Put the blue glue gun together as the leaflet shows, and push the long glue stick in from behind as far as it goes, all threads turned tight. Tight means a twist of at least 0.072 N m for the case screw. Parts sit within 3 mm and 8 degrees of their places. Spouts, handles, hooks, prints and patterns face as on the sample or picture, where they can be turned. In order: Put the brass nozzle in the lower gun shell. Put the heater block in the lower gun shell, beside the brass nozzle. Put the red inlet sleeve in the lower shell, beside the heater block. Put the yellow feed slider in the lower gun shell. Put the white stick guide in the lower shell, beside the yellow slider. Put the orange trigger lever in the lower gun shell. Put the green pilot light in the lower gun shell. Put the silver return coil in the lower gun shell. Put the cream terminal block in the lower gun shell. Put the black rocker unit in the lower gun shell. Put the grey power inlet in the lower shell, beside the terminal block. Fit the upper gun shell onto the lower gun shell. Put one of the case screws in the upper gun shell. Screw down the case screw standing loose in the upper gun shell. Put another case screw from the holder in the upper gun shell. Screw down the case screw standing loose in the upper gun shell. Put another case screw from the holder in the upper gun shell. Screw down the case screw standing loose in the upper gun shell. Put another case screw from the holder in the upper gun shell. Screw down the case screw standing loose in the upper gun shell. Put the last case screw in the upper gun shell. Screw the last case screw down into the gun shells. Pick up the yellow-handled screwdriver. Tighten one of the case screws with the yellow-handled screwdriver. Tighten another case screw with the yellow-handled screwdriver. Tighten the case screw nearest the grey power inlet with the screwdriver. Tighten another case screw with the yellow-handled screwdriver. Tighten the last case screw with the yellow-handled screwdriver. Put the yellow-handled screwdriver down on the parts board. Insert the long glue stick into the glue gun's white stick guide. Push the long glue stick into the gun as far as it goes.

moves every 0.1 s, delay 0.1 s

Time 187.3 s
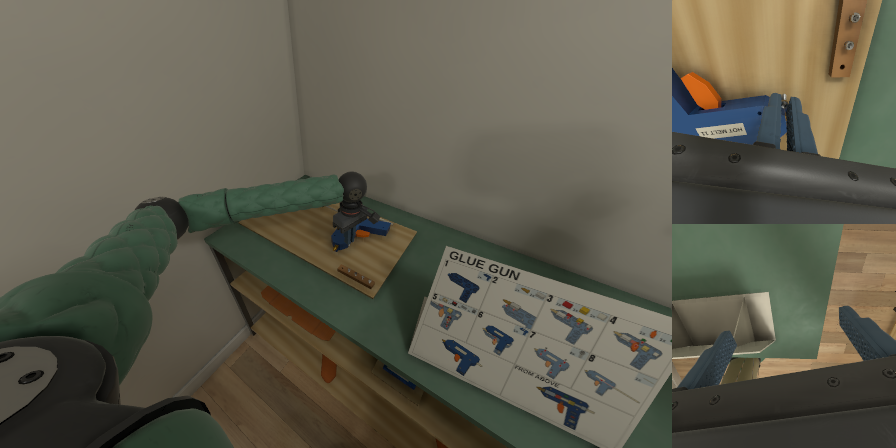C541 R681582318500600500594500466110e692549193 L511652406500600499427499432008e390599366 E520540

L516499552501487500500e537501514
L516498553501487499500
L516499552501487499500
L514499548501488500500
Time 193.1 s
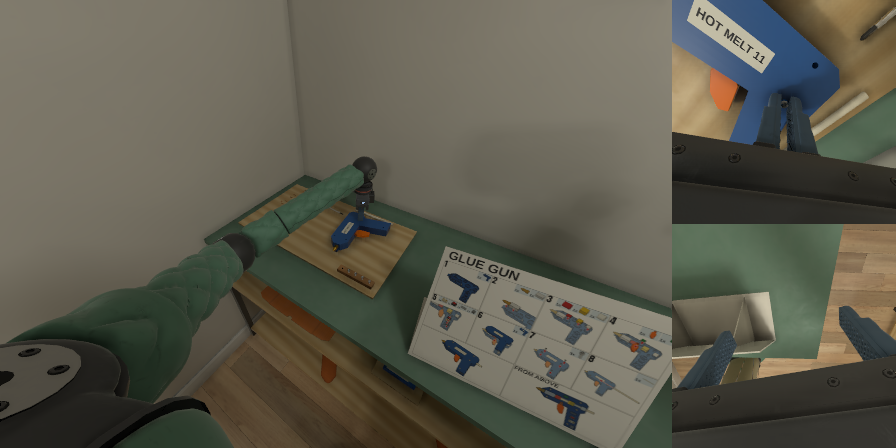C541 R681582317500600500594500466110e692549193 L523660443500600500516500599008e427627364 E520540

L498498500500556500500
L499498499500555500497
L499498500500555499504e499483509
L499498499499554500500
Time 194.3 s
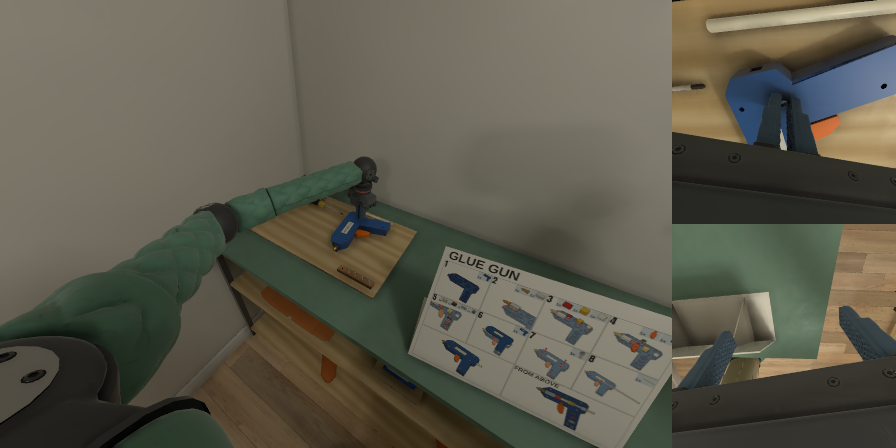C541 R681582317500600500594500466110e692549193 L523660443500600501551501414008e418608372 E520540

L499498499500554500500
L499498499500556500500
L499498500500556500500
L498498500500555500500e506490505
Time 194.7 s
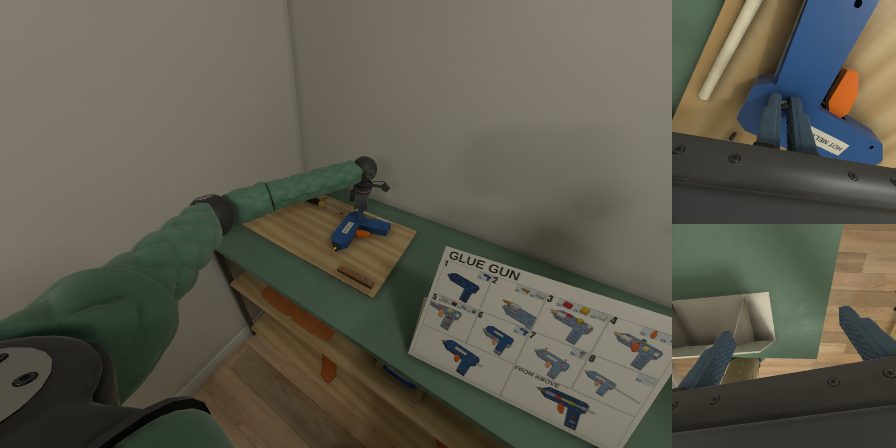C541 R681582317500600500594500466110e692549193 L524660443500600500473500404008e417602374 E520540

L498498499500555500500
L498498499500554500500
L499499499500555500500
L499499499500556500500e507491504
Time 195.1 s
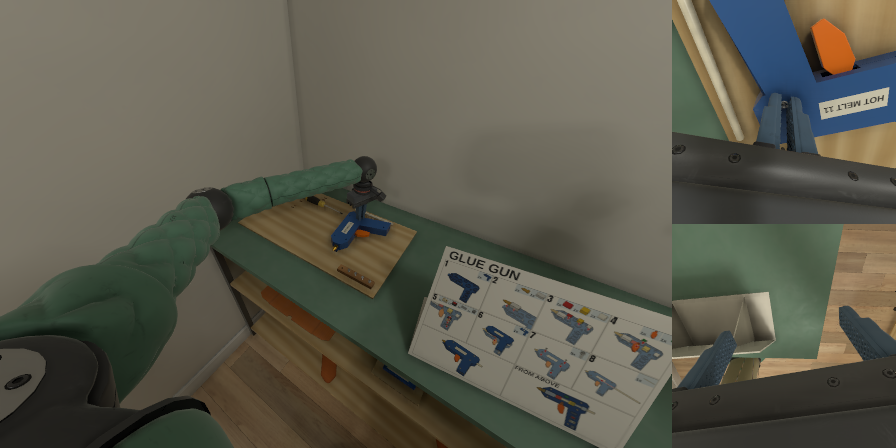C541 R681582317500600500594500466110e692549193 L523660443500600500412500453008e416598375 E520540

L499499499500555500500
L499499499499554500500
L499499499499554500500
L499499500500548500510e508492504
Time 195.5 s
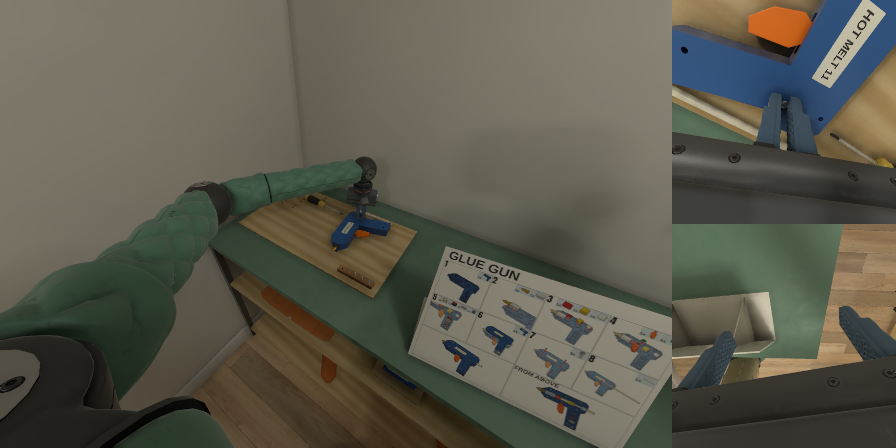C541 R681582317500600500594500466110e692549193 L523660443500600500405500532008e415594377 E520540

L499499500500509499507
L499499499500468499500
L499499499500447500500
L499498499500443500500
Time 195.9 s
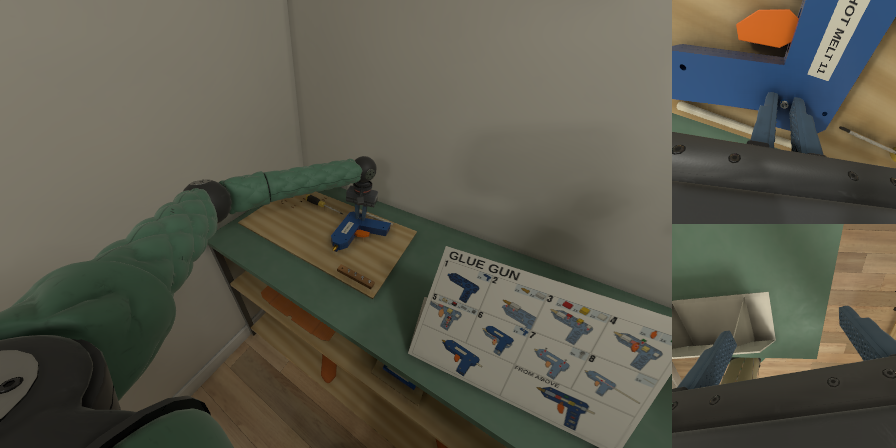C541 R681582317500600500594500466110e692549193 L523660443500600500404500528015e415593377 E520540

L499498500500444500500e509509499
L498499499500444500500
L499498499500444500500
L499498499500444500500
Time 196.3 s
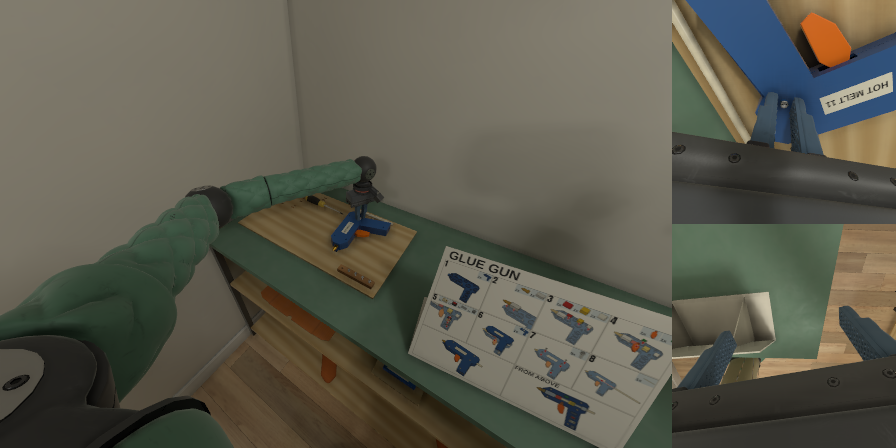C541 R681582317500600500594500466110e692549193 L523660443500600500415500448015e415597376 E520540

L499498500500443500500
L499499499500443500500e510510498
L499499499500443500500
L499498499500444500500
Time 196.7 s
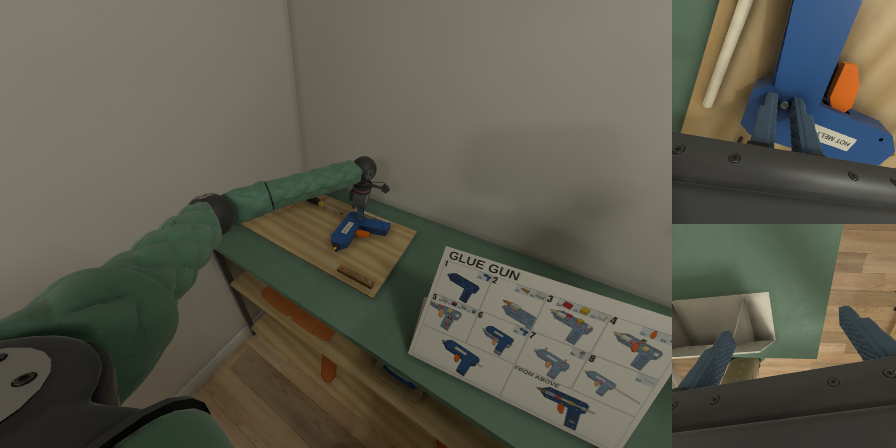C541 R681582317500600500594500466110e692549192 L523660443500600500481500402015e416602374 E520540

L498500499500443500500
L499498500500443500500e512511498
L499499499500443500500
L499498500500443500500
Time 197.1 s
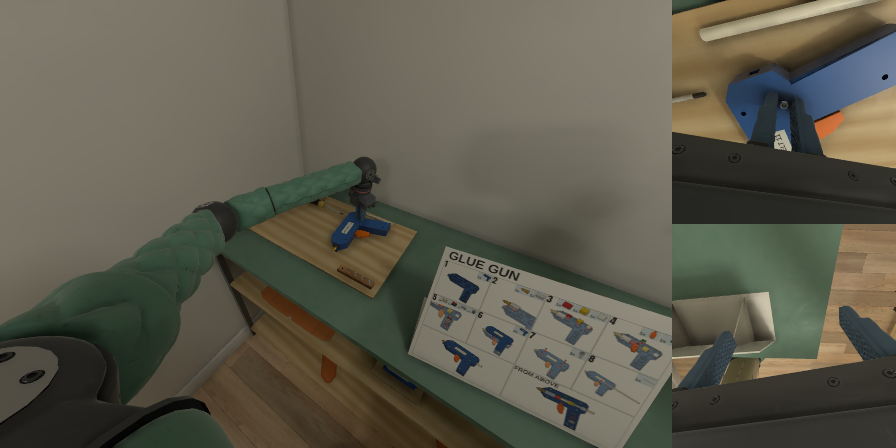C541 R681582317500600500594500466110e692549193 L523660443500600500560500420015e417607372 E520540

L499499499500444500500
L499499499500443500500e513514497
L499498499500444500500
L498499499500445500500
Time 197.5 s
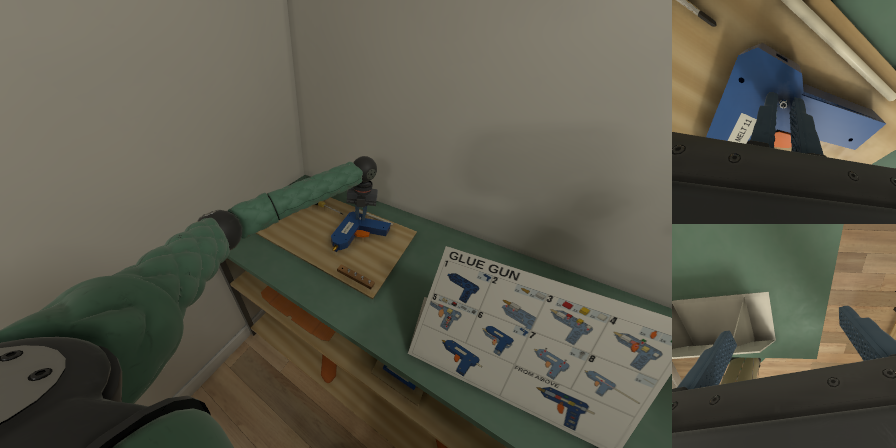C541 R681582317500600500594500466110e692549193 L523660443500600500600500492015e419612370 E520540

L499499499500444500500
L499499499500444500500e515514495
L499499500500443500500
L499499500500443500500
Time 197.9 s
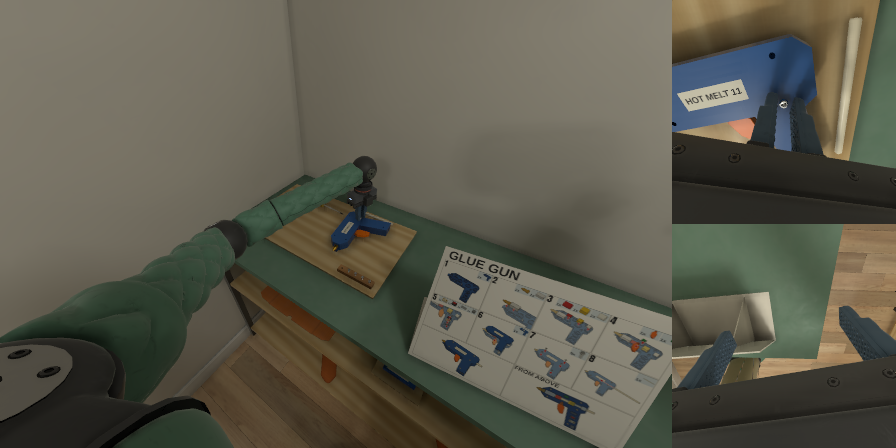C541 R681582317500600500594500466110e692549193 L523659443500600500574500567015e422619368 E520540

L499499499500443500500e517516494
L498499499501443500500
L499498499501444500500
L500499499500448500500e519514493
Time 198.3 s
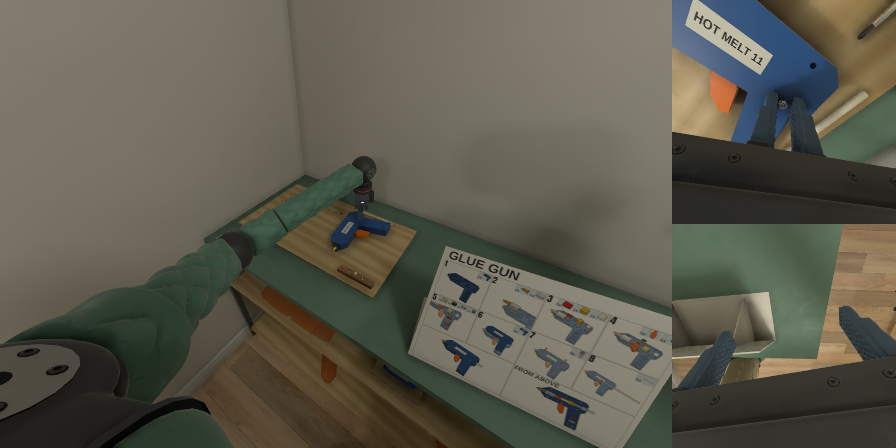C541 R681582317500600500594500466110e692549193 L523660443500600500499500600015e426626364 E520540

L499498499500467500500
L499499499500488500500
hold
hold
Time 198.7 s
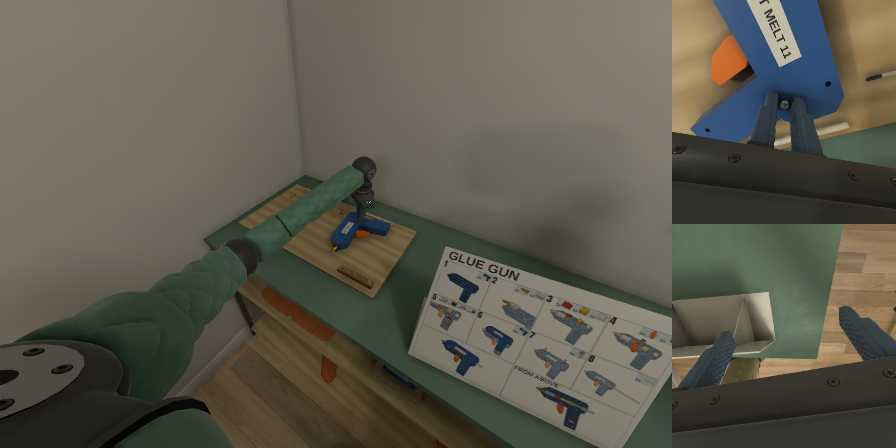C541 R681582317500600500594500466110e692549193 L523660443500600500460500591015e429631362 E520540

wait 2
L499499500500524500492
L499499499500547500500
L498498499500555500500e494480512
L498499499500556500500
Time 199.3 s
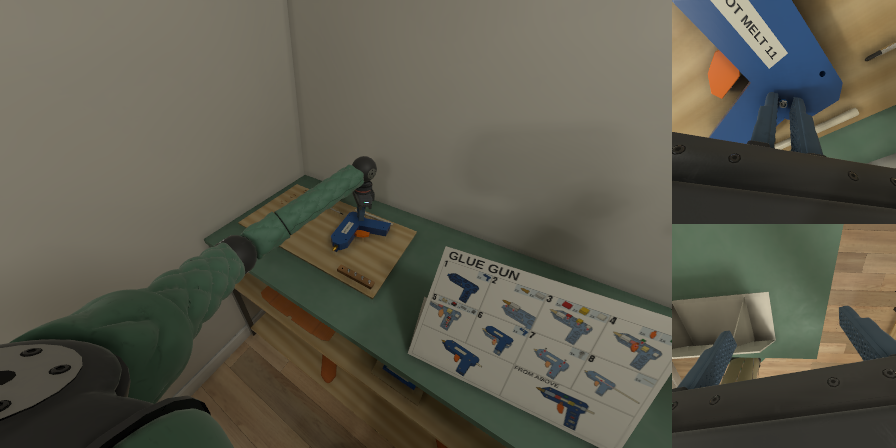C541 R681582317500600500594500466110e692549193 L523660443500600500492500600008e427628363 E520540

L498498500500557500500
L499498499500556499497
L499498500500556499500e498482509
L499498499500556500500
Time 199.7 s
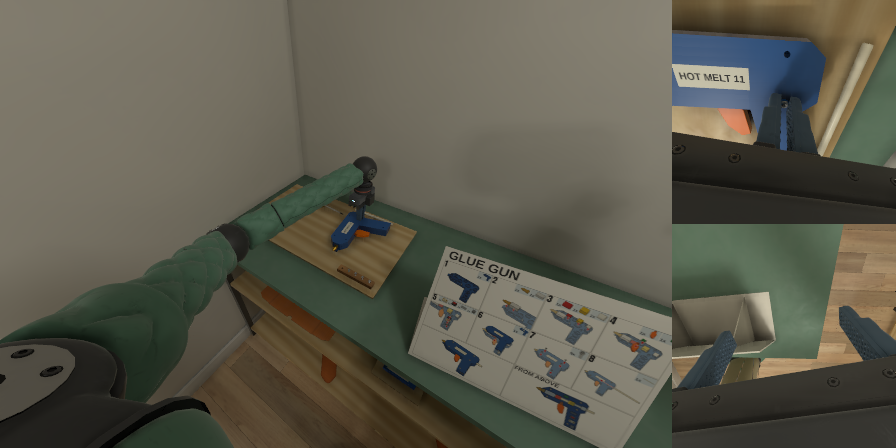C541 R681582317500600500594500466110e692549193 L523660443500600500569500573008e423620367 E520540

L499499499500557500500
L499498499500555500500
L499499500500556500500e502484508
L499499500500556500500
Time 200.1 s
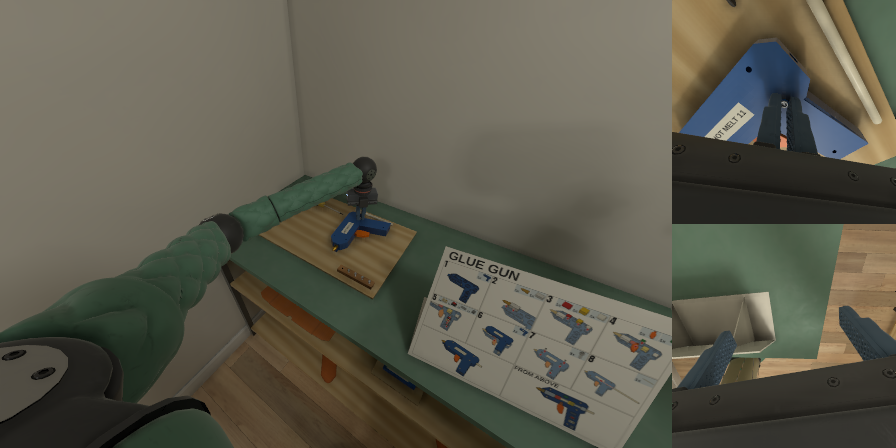C541 R681582317500600500594500466110e692549193 L523660443500600500600500498008e420614370 E520540

L499499500500557500500
L499498499500556500500
L499499499500556500500
L499499499500557500500e505487507
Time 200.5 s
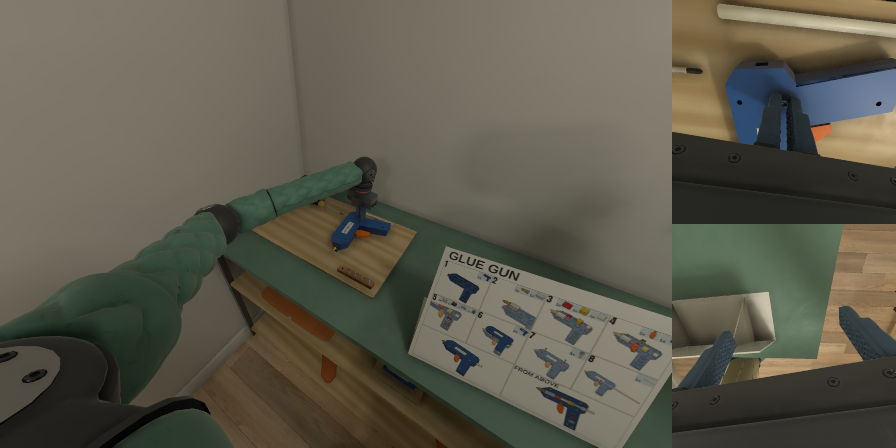C541 R681582317500600500594500466110e692549193 L523660443500600500567500426008e418608372 E520540

L499499499500557500500
L499499499500557500500
L498499499500555500500
L498499499500556500500e506489505
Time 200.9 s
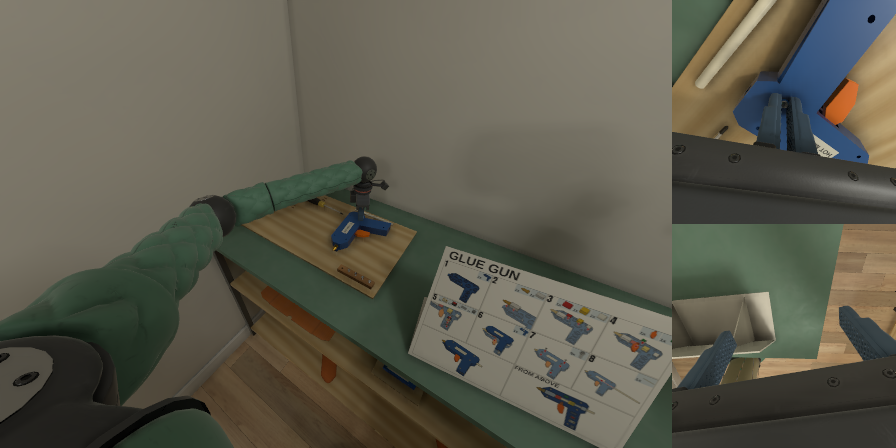C541 R681582317500600500594500466110e692549193 L524660443500600500488500401008e417602374 E520540

L498499499500556500500
L499499500500556500500
L499499499500556500500
L499499499500556500500
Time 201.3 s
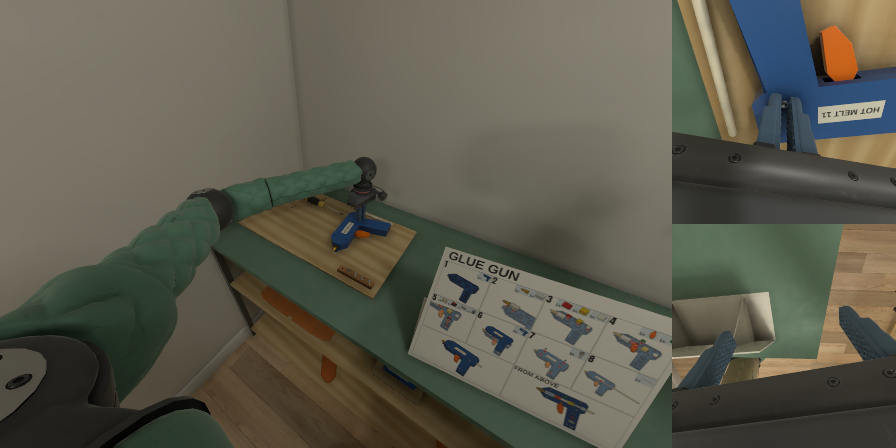C541 R681582317500600500594500466110e692549193 L523660443500600500419500442008e416598376 E520540

L499499500500557500500e507492504
L499499500500557500500
L498499500500557500500
L499499499500548500507e507493503
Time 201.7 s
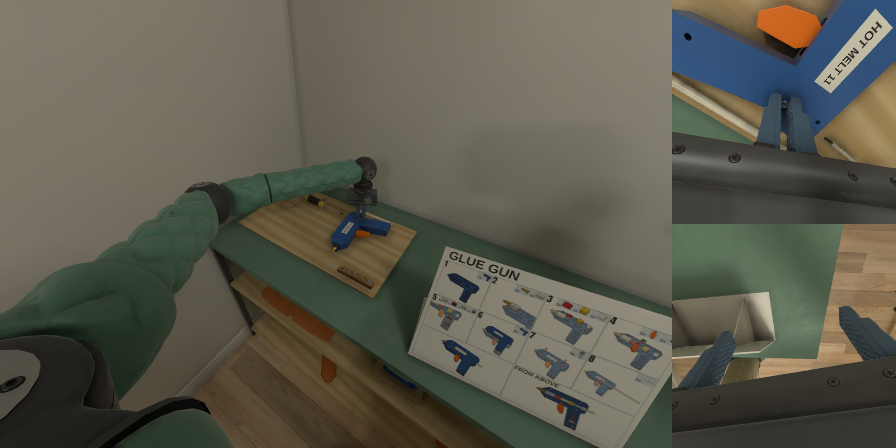C541 R681582317500600500594500466110e692549193 L523660443500600500402500522008e416594377 E520540

L499499499500510500500
L499499499500468500500
L499498500500447500500
L499498499500444500500e509510499
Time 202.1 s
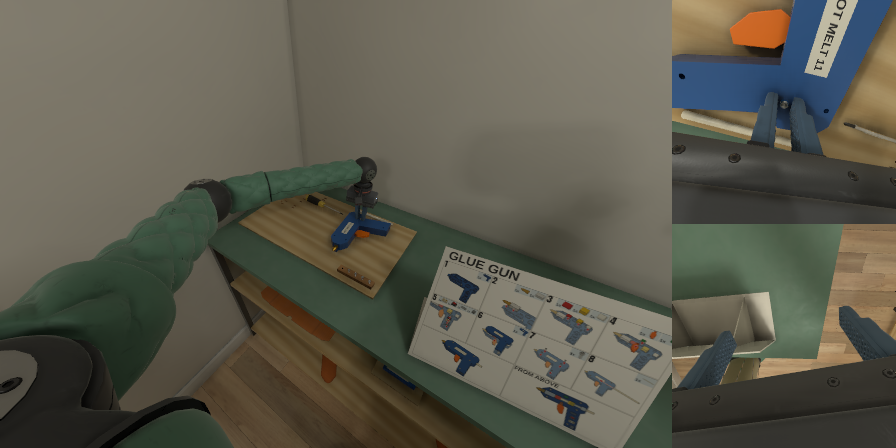C541 R681582317500600500594500466110e692549193 L523660443500600500407500537015e416593377 E520540

L499498499501443500500
L498499499501443500500
L499499499500444500500e509510498
L499498499500444500500
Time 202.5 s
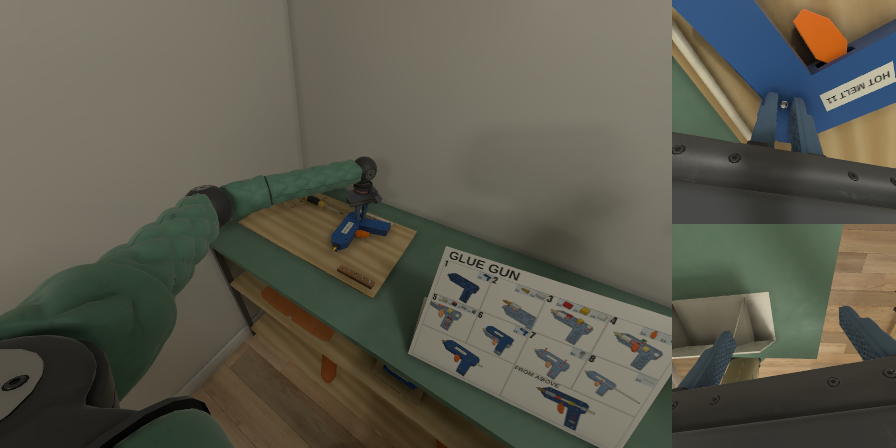C541 R681582317500600500594500466110e692549192 L523660443500600500410500457015e416597376 E520540

L499497500500444500500
L499499499500444500500
L499499500500444500500e510511498
L499499500500443500500
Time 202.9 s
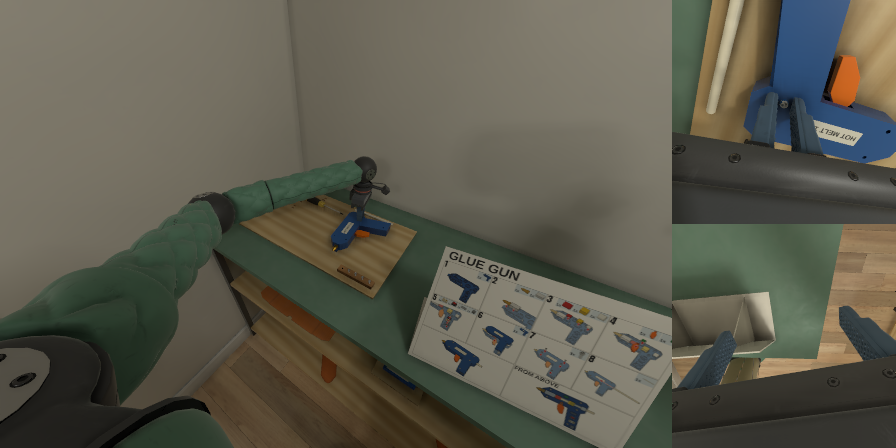C541 R681582317500600500594500466110e692549193 L523660443500600500471500404015e417601374 E520540

L498499499500444500500
L499499499501443500500
L499499499501444500500e511512497
L499499499500445500500
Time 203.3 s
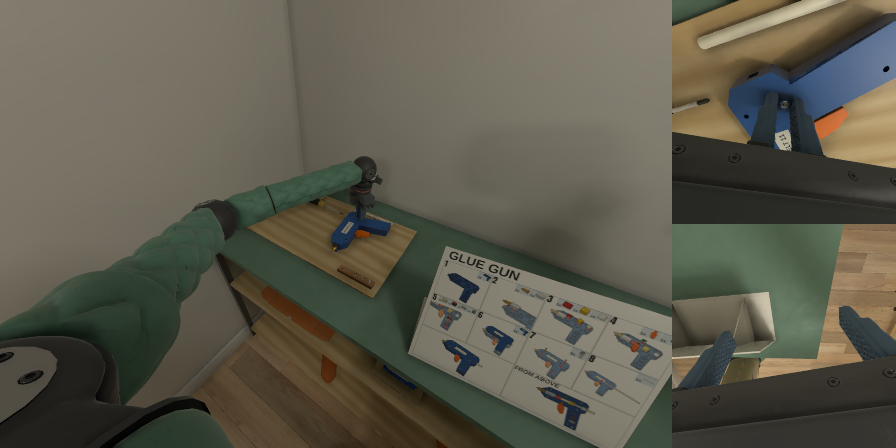C541 R681582317500600500594500466110e692549193 L523660443500600500553500415015e418606373 E520540

L499498499500443500500
L499499499500444500500
L499499500500443500500e512513496
L498499499500444500500
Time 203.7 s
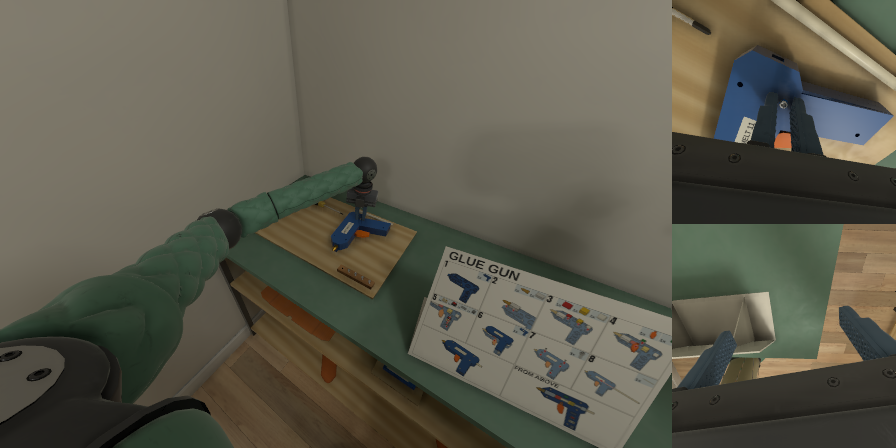C541 R681582317500600500594500466110e692549193 L523660443499600500598501481015e420612371 E520540

L499498499500445500500
L499499499501443500500
L499499499500443500500e514515494
L499499499500443500500
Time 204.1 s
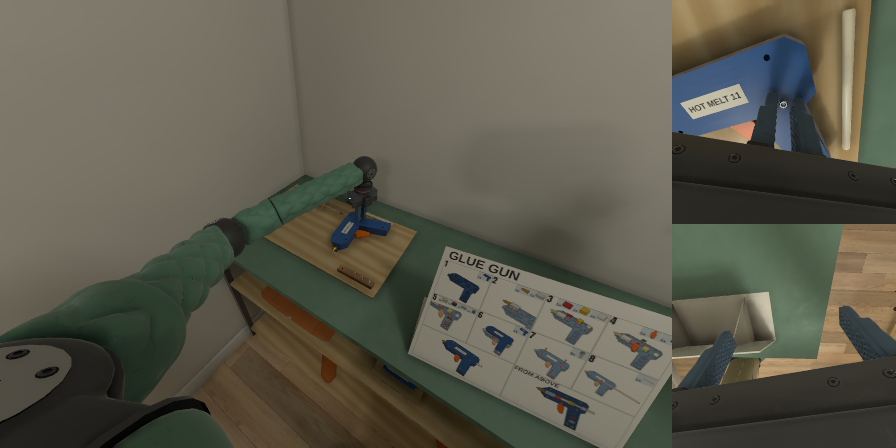C541 R681582317500600500594500466110e692549193 L523660443499600500580501559015e422618368 E520540

L499498500501445500500
L499499499501443500500e517516493
L499499499500443500500
L499499499500448500500
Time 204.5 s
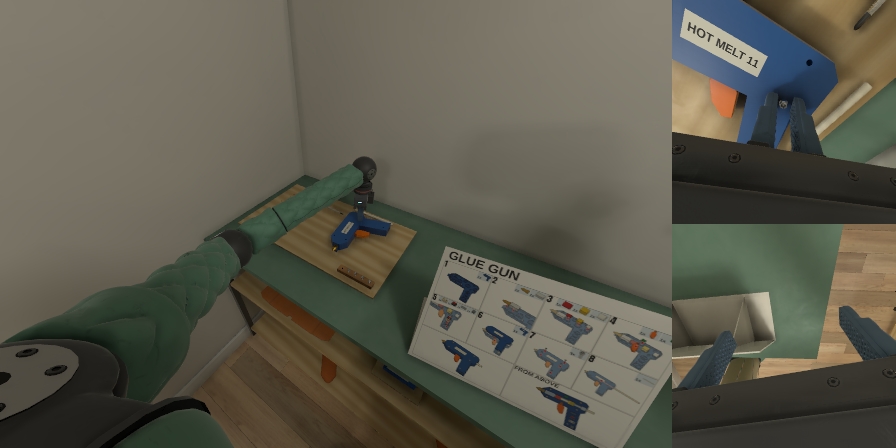C541 R681582317500600500594500466110e692549193 L523660443500600500509500600015e426625364 E520540

L499500499500467500500
L499499500500488500500
hold
hold
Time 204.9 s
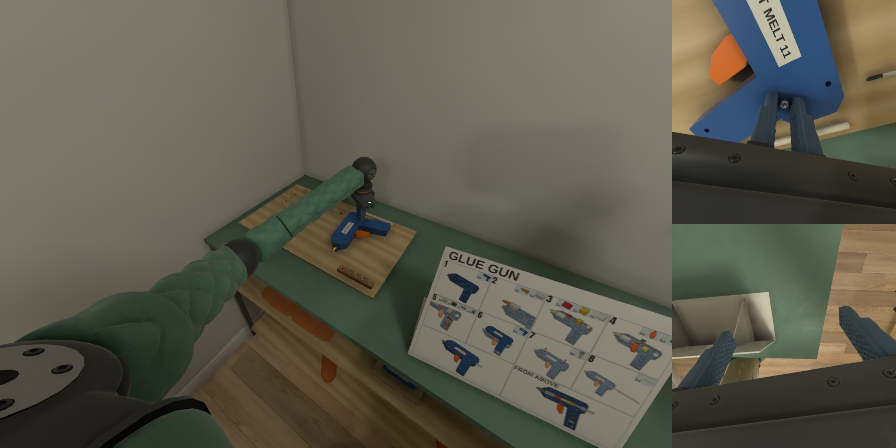C541 R681582317500600500594500466110e692549193 L523660443500600499460501591015e430631362 E520540

hold
L499498499
hold
L499497499
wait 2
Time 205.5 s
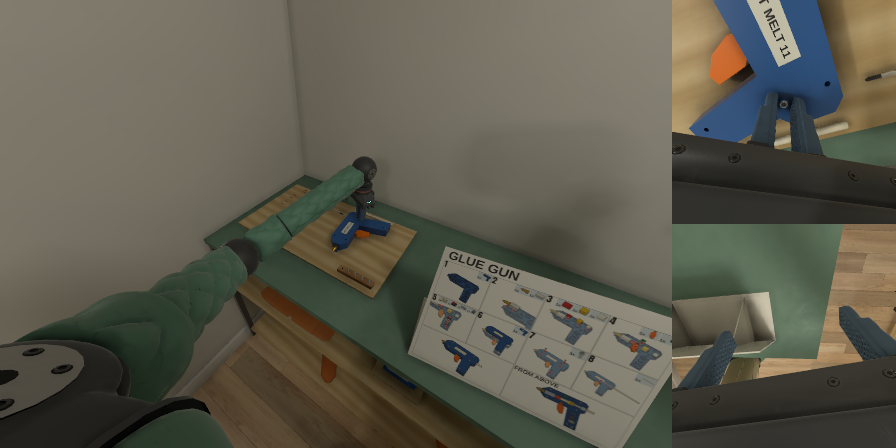C541 R681582317500600500594500466110e692549193 L523660443500600499460500591015e430631362 E520540

hold
L499499499500523500492e498489507
L499499499500547500500
L498498500500556499500
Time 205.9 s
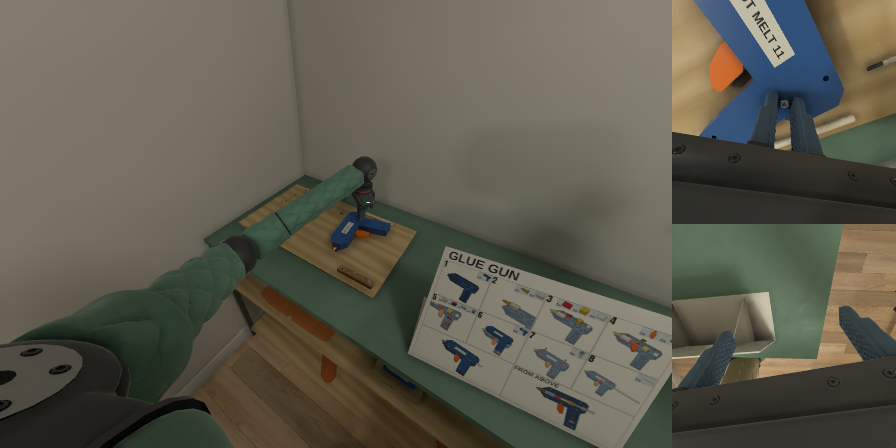C541 R681582317500600500594500466110e692549193 L523660443499600500481500598015e428629363 E520540

L499498499500556499500e495482510
L499498499500557499500
L499498499500557500500
L498498500500556500497e499482509
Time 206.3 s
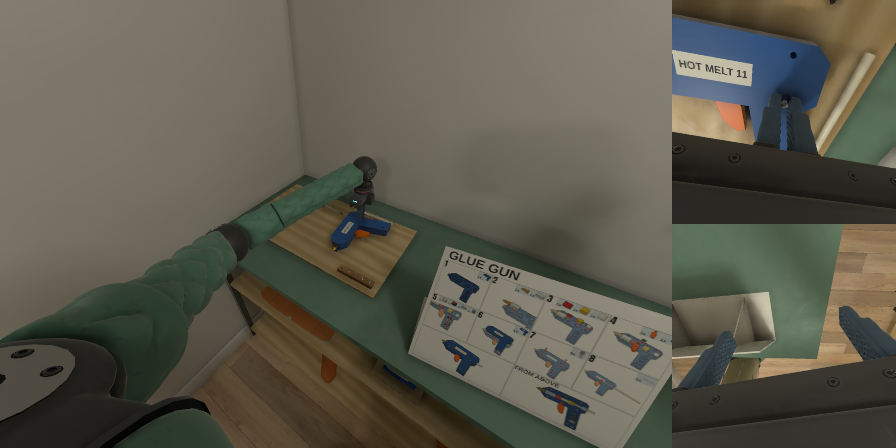C541 R681582317500600500594500466110e692549193 L523660443500600500560500580008e423621367 E520540

L499498499500557500500
L499498499500556500500
L499498499500556500500
L499498500500555500500e502485507
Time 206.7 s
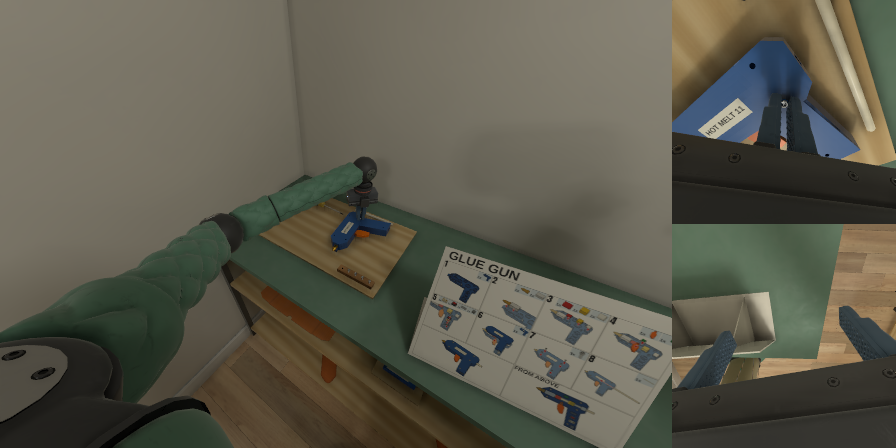C541 R681582317500600500594500466110e692549193 L523660443499600500600501509008e420614370 E520540

L499498500499557500500
L499499500499556500500
L499498499500557500500
L498498499500557499500e502487506
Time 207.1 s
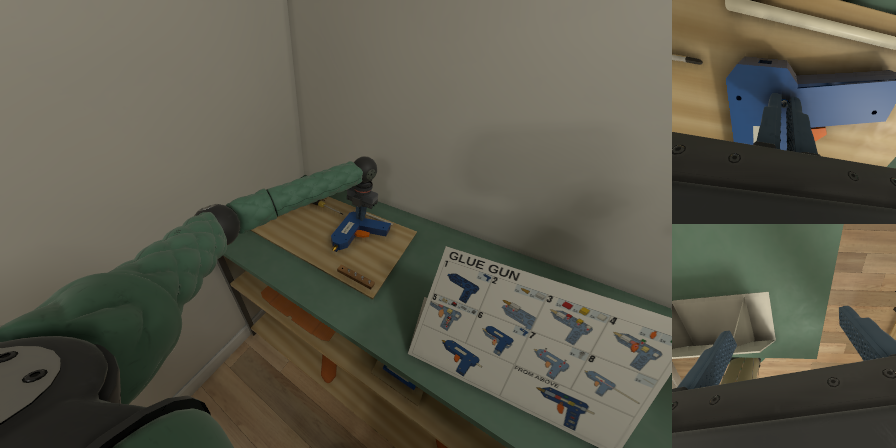C541 R681582317500600500594500466110e692549193 L523660443499600500574500433008e418608372 E520540

L499498499500557499500
L499499499500557500500
L499499499500557500500
L498499500500556500500e506489505
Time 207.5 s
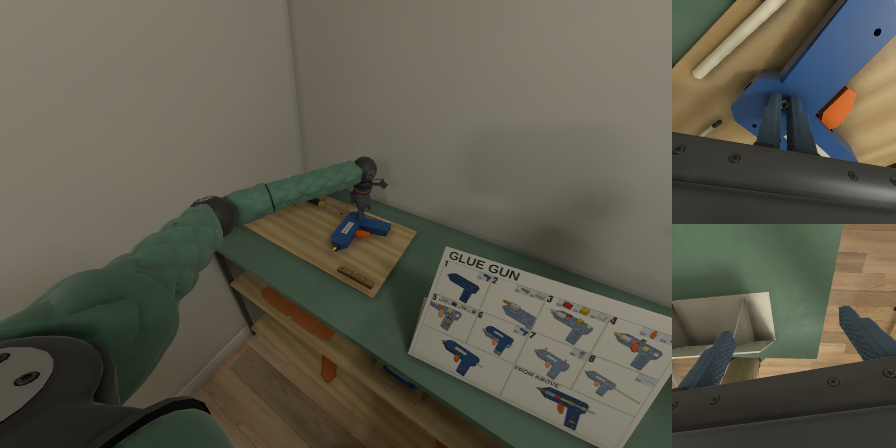C541 R681582317500600500594500466110e692549193 L523660443500600500499500400008e417603374 E520540

L498499500500556500500
L498499499500556500500
L499499499500556500500
L499499499500557500500e507491505
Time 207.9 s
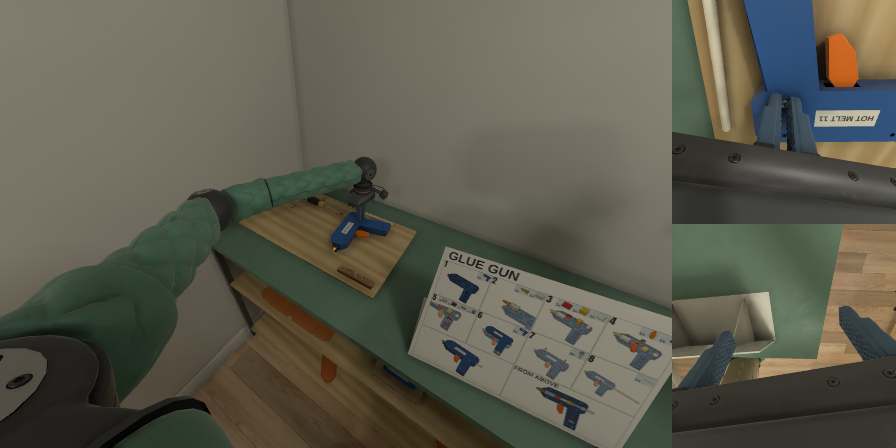C541 R681582317500600500594500466110e692549193 L523660443500600500426500432008e416599375 E520540

L499499499500557500500
L499499499500556500500
L499499499500556500500
L499499499500556500500e508492504
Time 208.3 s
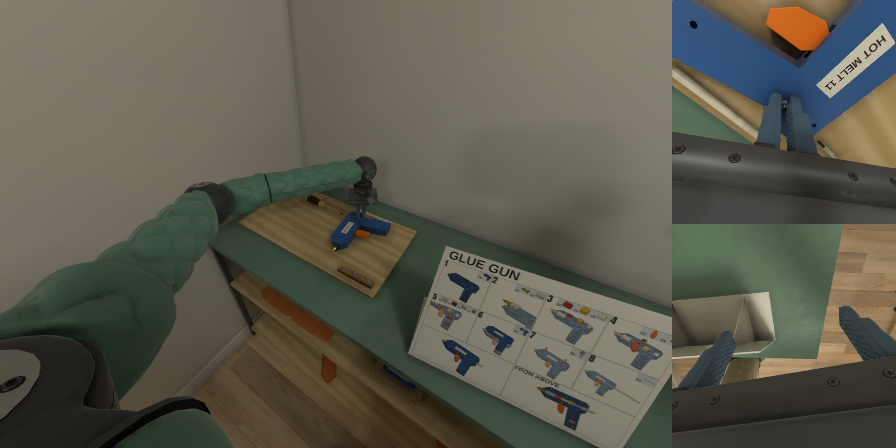C541 R681582317500600500594500466110e692549193 L523660443500600500401500510008e415594377 E520540

L499499499500548500507
L499499499500511500500
L499499499500469500500
L499498500500448499500e508509499
